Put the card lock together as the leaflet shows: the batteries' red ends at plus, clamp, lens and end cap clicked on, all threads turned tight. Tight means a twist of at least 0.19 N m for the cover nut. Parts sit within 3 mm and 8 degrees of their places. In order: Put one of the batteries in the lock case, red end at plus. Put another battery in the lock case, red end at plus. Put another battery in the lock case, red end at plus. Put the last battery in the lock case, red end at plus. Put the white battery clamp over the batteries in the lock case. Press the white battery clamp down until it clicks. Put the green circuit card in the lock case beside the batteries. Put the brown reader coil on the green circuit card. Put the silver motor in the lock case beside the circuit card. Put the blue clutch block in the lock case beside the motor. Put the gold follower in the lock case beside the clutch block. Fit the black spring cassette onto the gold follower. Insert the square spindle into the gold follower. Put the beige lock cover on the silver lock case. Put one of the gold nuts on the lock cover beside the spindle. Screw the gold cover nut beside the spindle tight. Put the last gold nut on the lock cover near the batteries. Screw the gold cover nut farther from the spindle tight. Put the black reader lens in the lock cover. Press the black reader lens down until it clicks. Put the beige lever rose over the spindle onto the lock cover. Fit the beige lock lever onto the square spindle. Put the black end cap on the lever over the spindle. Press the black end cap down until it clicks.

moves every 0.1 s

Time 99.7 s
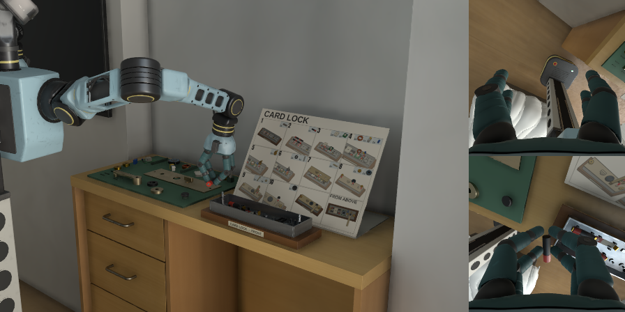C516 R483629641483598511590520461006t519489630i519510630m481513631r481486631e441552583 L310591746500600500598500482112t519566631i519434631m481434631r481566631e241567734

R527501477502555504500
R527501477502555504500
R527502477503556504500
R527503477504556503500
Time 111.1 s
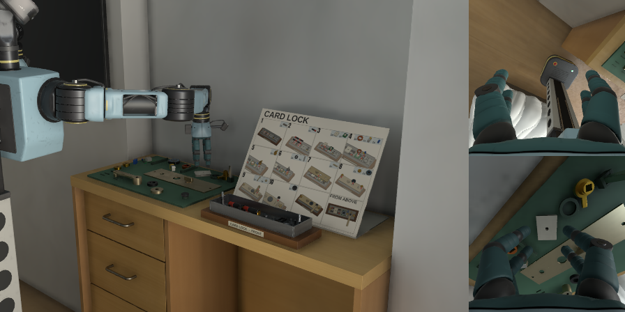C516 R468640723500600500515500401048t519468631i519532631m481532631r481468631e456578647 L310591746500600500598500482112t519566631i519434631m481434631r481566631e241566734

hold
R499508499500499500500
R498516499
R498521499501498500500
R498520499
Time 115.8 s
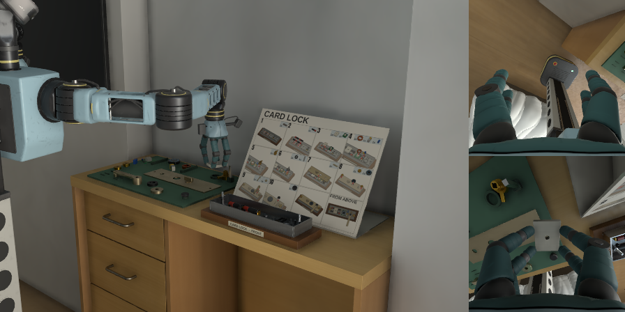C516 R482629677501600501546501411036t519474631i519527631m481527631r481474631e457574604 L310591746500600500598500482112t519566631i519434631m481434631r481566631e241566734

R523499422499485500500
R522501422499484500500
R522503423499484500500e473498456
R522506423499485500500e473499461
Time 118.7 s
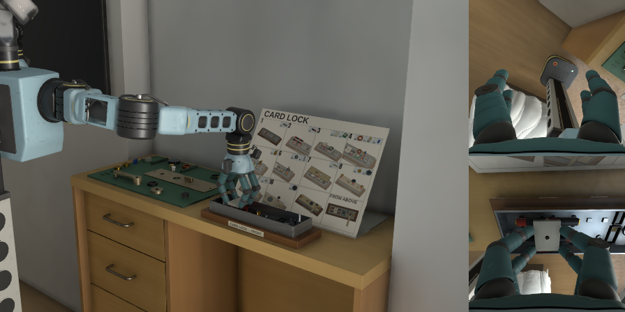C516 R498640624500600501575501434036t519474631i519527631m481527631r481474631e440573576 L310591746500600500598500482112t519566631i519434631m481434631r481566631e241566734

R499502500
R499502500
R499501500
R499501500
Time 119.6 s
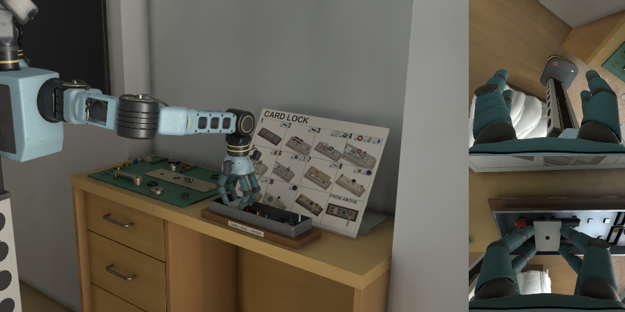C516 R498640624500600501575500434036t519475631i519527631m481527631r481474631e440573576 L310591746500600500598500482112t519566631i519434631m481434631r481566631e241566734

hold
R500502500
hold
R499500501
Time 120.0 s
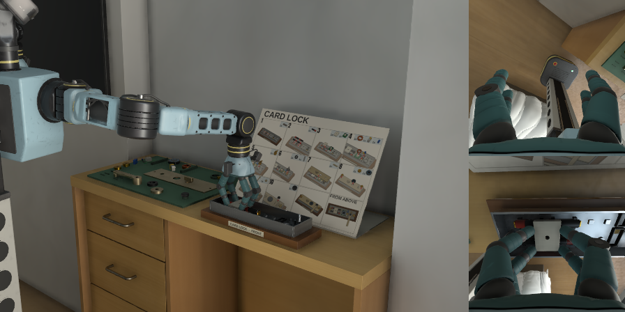C516 R498641624500600501575500434036t519475631i519527631m481527631r481474631e440573576 L310591746500600500598500482112t519566631i519434631m481434631r481566631e241566734

hold
R498499500
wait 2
Ri500496499m500496499r500503500
Rt500501500i500499500m500499500r500501500
Rt500499500i500501500m500501500r500499500
Rt500496500i500503500m500503500r500497500
Rt500494500i500505500m500505500r500495500
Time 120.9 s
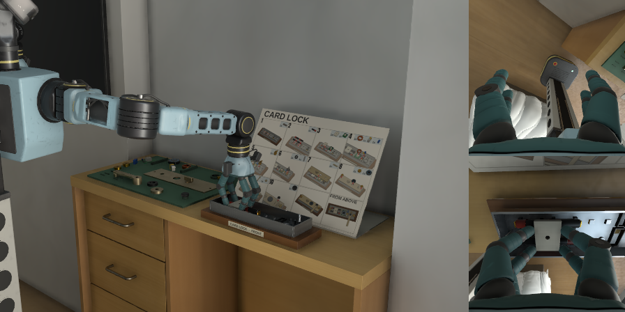C516 R498641624500600501575500434040t519473631i519529631m481529631r481473631e440573576 L310591746500600500598500482112t519566631i519434631m481434631r481566631e241566734

Rt500494500i500505500m500505500r500495500
R499500499i500503500m500503500r500496500
Ri500501500r500497500
R499499499
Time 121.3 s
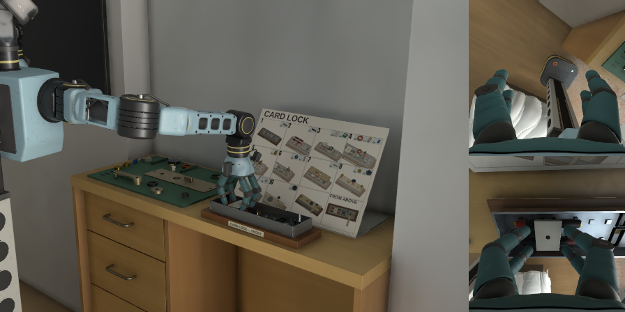C516 R498641624500600501575501434049t519468631i519533631m481533631r481468631e440573576 L310591746500600500598500482112t519566631i519434631m481434631r481566631e241566734

R500496500
R501494502
R502492503
R502491503
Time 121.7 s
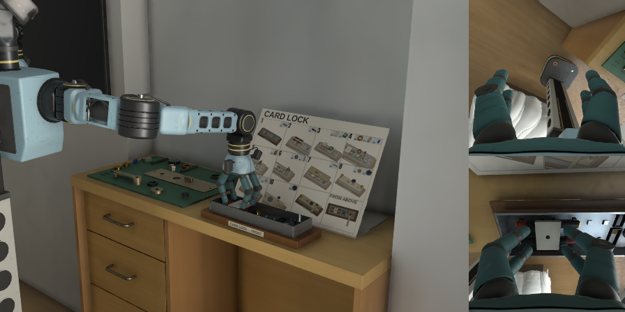C516 R499640625500600501575501434049t519468631i519533631m481533631r481468631e440572577 L310591746500600500598500482112t519566631i519434631m481434631r481566631e241566734

R501493502
hold
hold
Rt500506500i500494500m500494500r500506500
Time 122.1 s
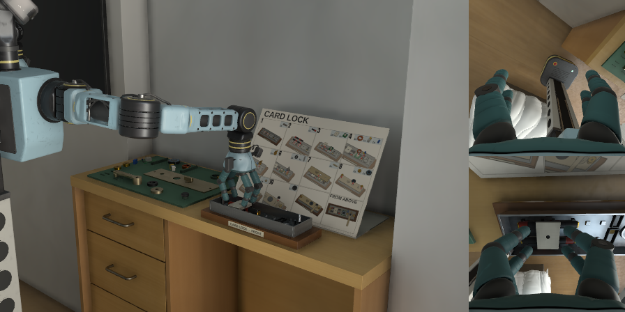C516 R499638626500600501575501434049t519468631i519533631m481532631r481468631e441572577 L310591746500600500598500482112t519566631i519434631m481434631r481566631e241566734

Rt500512500i500488500m500488500r500512500
Rt500512500i500488500m500488500
Rt500512500i500488500m500487500r500512500
Rt500504499i500494499m500493498r500506499
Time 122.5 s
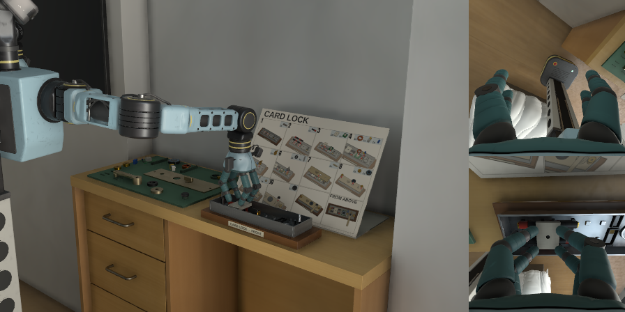C516 R499638626500600501575500434023t519481631i519520631m481520631r481480631e441572577 L310591746500600500598500482112t519566631i519434631m481434631r481566631e241566734

Rt500512496i500481493m500480493r500519493
Rt500504499i500494498m500494498r500505498
Rt500511496i500484494m500484494r500515494
Rt500498502i500501502m500501502r500499502
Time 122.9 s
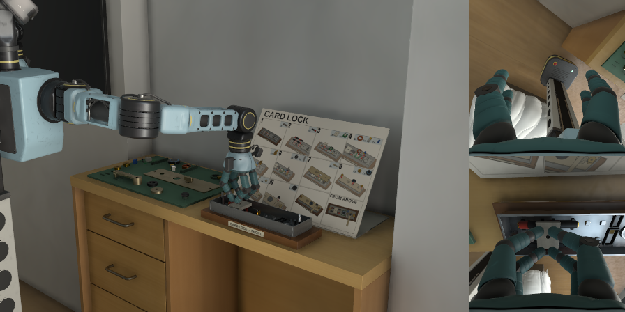C516 R499638626500600501575500434001t519490628i519507627m481507627r481492627e441572577 L310591746500600500598500482112t519566631i519434631m481434631r481566631e241566734

R499502499t500496502i500507503m500507503r500494503
R499504499t500493503m500510504r500491504
R499506499
R499507500
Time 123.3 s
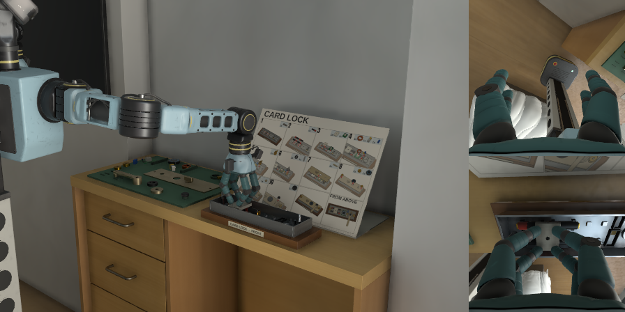C516 R499640626500600501575500434015t519484631i519515630m481514630r481485631e441572577 L310591746500600500598500482112t519566631i519434631m481434631r481566631e241566734

R499507500r500499501
R499510499
R499510499m500502501
Ri500500501r500498501
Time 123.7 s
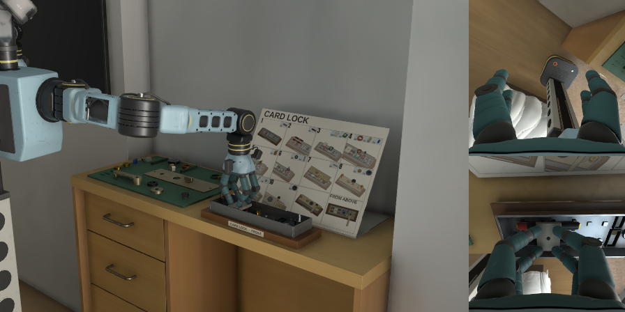C516 R499640626501600501575500434015t519485630i519516630m481516630r481486630e441572577 L309591746500600500598500482112t519566631i519434631m481434631r481566631e241566734

Rt500498501
Rr500497501
hold
Rt500497501i500500501
Rm500502502r500496502
hold
R500507499t500497502i500500501r500495502
R500502499500500501500
R499498499m500503502r500495502
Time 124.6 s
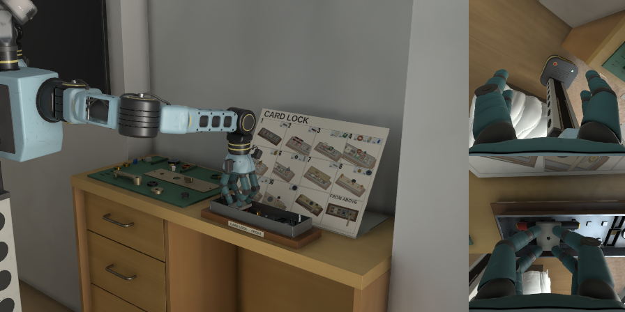C516 R499640626500600500575500434015t519485631i519516631m481515631r481484631e441572577 L310591746500600500598500482112t519566631i519434631m481434631r481566631e241566734

R499495499t500497501
R499494499t500485500i500512500m500516500r500484500
Rt500481499i500517499m500522499r500484499
Rt500486499i500515499m500515499r500488499
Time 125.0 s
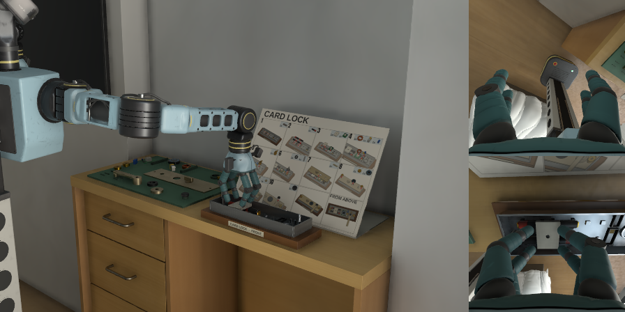C516 R499639625500600500575500434041t519469632i519527632m481530632r481471632e441572577 L310591746500600500598500482112t519566631i519434631m481434631r481566631e241566734

Rt500494499m500507499
hold
Rt500501500m500499500
R499502500m500499500
R499505500
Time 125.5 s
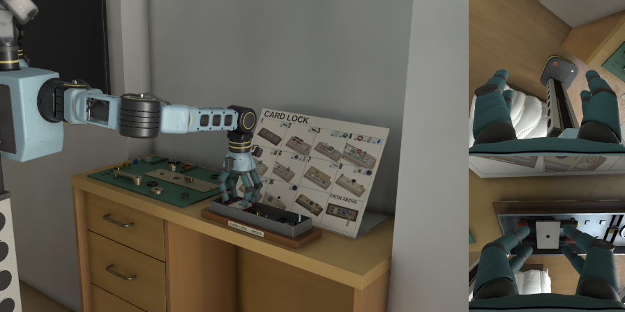C516 R499639626500600500575500434049t519467631i519532631m481533631r481468631e441572577 L310591746500600500598500482112t519566631i519434631m481434631r481566631e241566734

R499508500
R499508499
R499507499
hold
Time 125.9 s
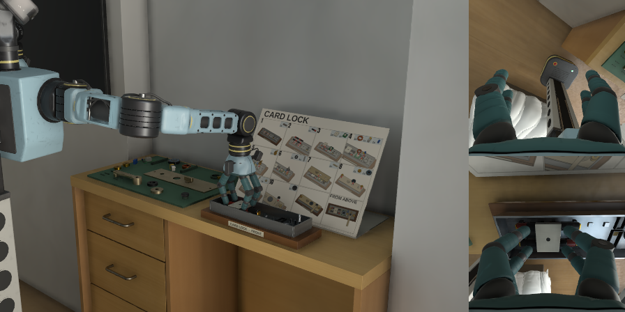C516 R499641626500600500575500434049t519467631i519532631m481533631r481468631e441572577 L310591746500600500598500482112t519566631i519434631m481434631r481566631e241566734

hold
hold
Rt500505500i500495500m500495500r500505500
hold
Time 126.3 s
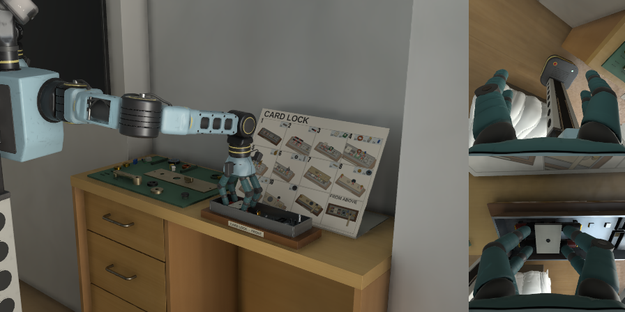C516 R499642626500600500575500434046t519469631i519531631m481531631r481469631e441572578 L310591746500600500598500482112t519566631i519434631m481434631r481566631e241566734

Rt500505500m500495500r500505500
Rt500505500i500495500m500494500r500506500
Rt500503500i500499500m500499500r500503500
R499499500t500503499i500495499m500494499r500505499
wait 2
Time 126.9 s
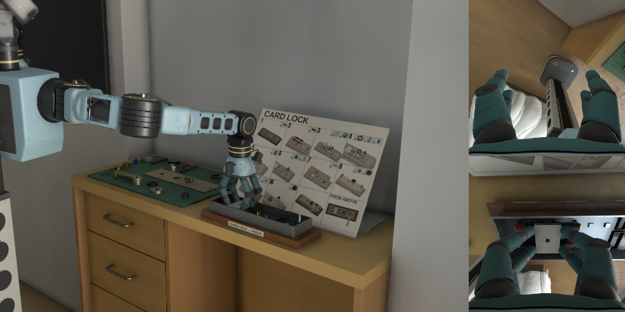C516 R499642625500600500575500434037t519475631i519528631m481527631r481475631e441572578 L310591746500600500598500482112t519566631i519434631m481434631r481566631e241566734

hold
R499497500
hold
R499495500
R498495500
R498495500r500503499
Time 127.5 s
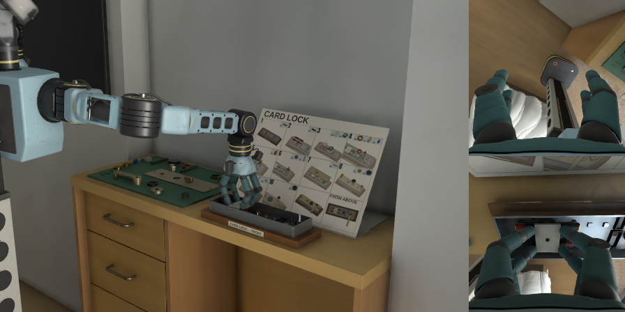C516 R499641625500600500575500434034t519476630i519526630m481526631r481476631e441572577 L310591746500600500598500482112t519566631i519434631m481434631r481566631e241566734

R498496500t500503500i500496500m500495499r500504499
hold
Ri500497500m500497500r500503500
Rt500502500i500497500m500497500r500503500
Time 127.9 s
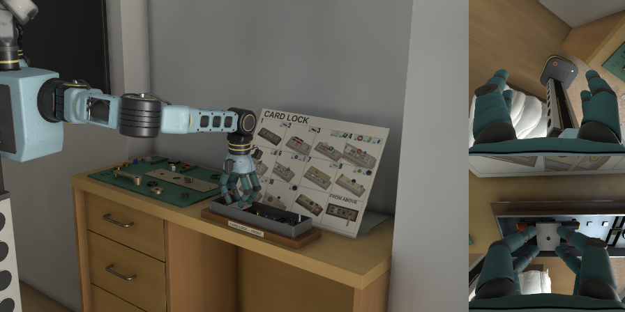C516 R499640626500600500575500434027t519479630i519521630m481521630r481480630e441572577 L310591746500600500598500482112t519566631i519434631m481434631r481566631e241566734

Rt500499501i500501501m500502501r500498501
Rr500497501
hold
Rt500499500
Rt500490500i500510500m500510500r500490500
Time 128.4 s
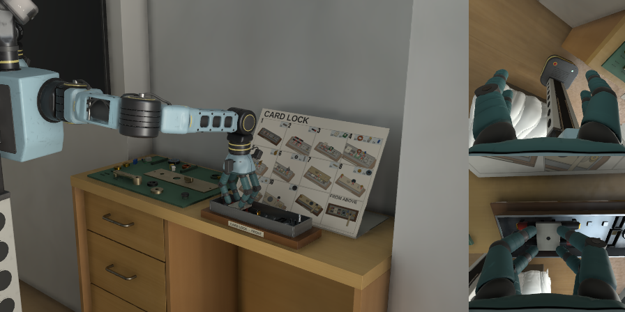C516 R499640626500600500575500434030t519477631i519523631m481523631r481477631e441572577 L310591746500600500598500482112t519566631i519434631m481434631r481566631e241566734

Rr500490500
hold
hold
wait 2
R499497499
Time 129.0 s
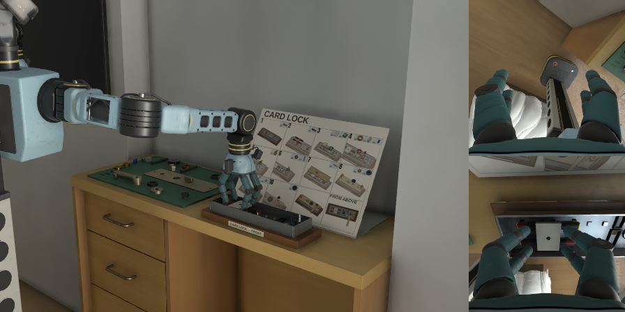C516 R499640626500600500575500434049t519468631i519532631m481532631r481468631e441572577 L310591746500600500598500482112t519566631i519434631m481434631r481566631e241566734

R499494499
R499488499
R499482500
R495477503
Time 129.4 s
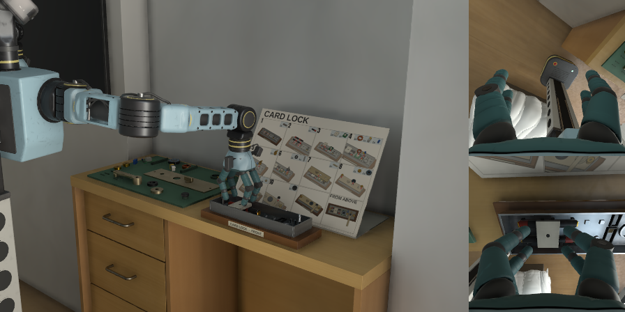C516 R499637625500600500575500434049t519468631i519532631m481532631r481468631e441572577 L310591746500600500598500482112t519566631i519434631m481434631r481566631e241566734

R488473511
R477469521t500505500i500495500m500495500r500505500
R466465532
R460465538t500505500i500495500m500495500r500505500
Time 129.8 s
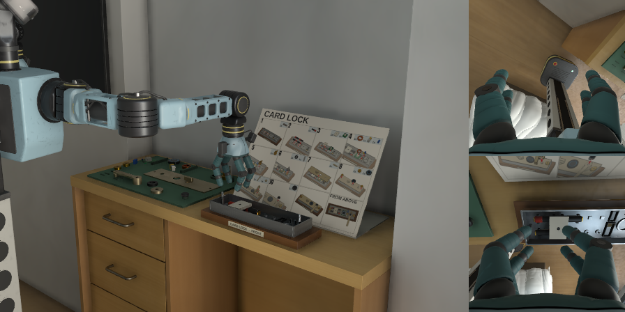C516 R493628631500600500575500434043t519471631i519530631m481530631r481470631e440571576 L310591746500600500598500482112t519566631i519434631m481434631r481566631e241566734

R460468537t500505500i500495500m500495500r500505500
R466475531t500505500i500495500m500495500r500505500
R475483522t500507498i500490498m500490498r500509498
R484490514t500502500i500497500m500497500r500503500
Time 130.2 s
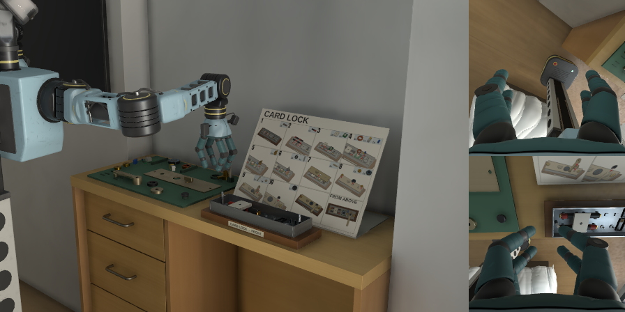C516 R482619642501600500575499434031t519477631i519524631m481524631r481476631e441571577 L310591746500600500598500482112t519566631i519434631m481434631r481566631e241566734

hold
hold
hold
R499499500
hold
